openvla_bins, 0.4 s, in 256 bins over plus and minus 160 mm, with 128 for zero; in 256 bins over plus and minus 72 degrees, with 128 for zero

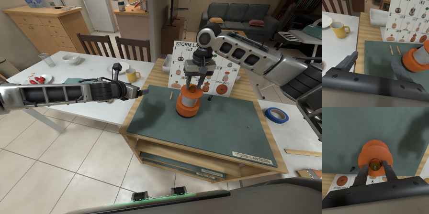R 152 -97 505, 0 63 78, -100 3 -2, 43. L -115 -95 536, 37 -21 90, 89 35 -28, 97. Base. Head -6 51. Camera 1326, 0 -63 -78

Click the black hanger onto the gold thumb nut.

128 127 126 128 75 62 100 128 128 128 128 128 128 225 128 128 128 128 128
